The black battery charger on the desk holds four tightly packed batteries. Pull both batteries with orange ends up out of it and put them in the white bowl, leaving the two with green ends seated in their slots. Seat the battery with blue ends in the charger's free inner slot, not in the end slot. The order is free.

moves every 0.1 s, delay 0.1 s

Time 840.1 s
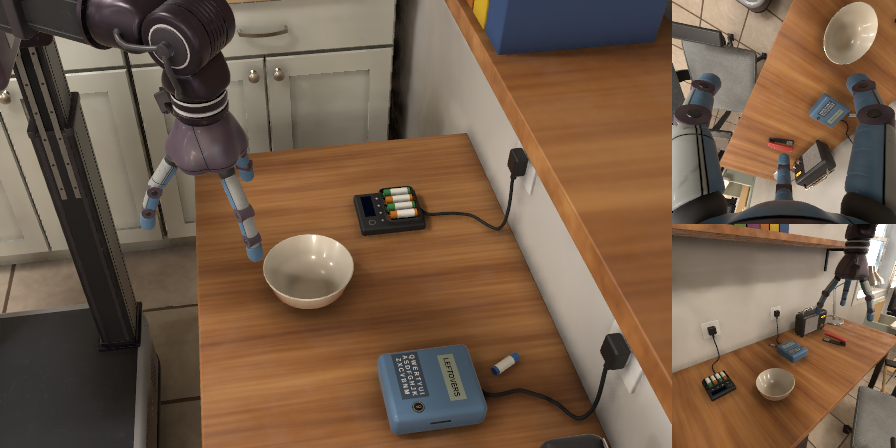C543 R462652425500600500599500516142t500418647i571541647m429541647e440590436

hold
R500501500
R500505500e500505500
R500510500e500511500
R500517500e500517500
R500524500e500523500
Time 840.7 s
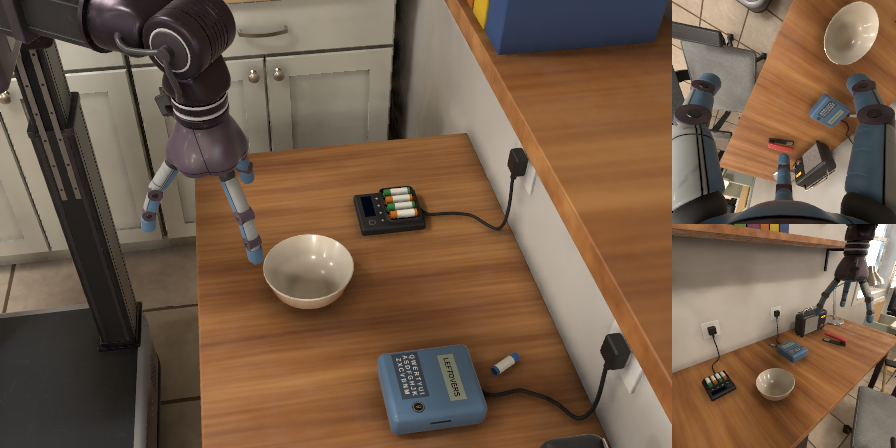C543 R462654425500600500599500516142t500418647i571541647m429541647e440592436

R500530500e500528500
R500536500e500531500
R500538500e500532500
R500538500e500532500
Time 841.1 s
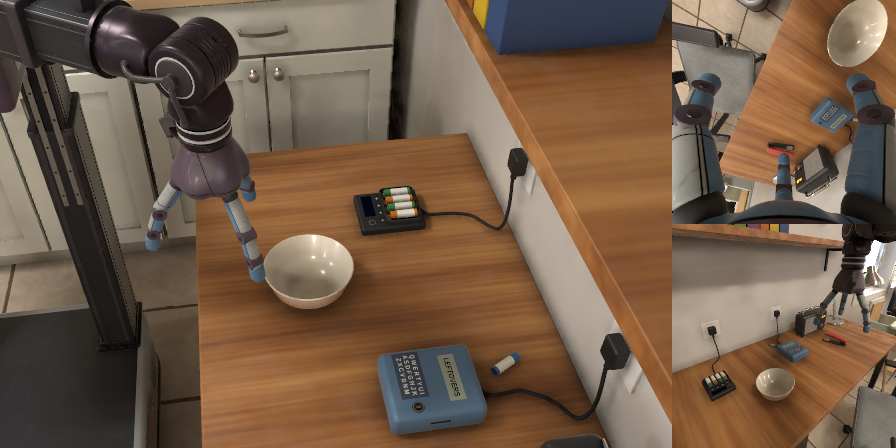C543 R462663425500600500599500516142t500418647i571541647m429541647e440602436

R500538500e500532500
R500539500e500532500
R500538500e500532500
R500538500e500532500
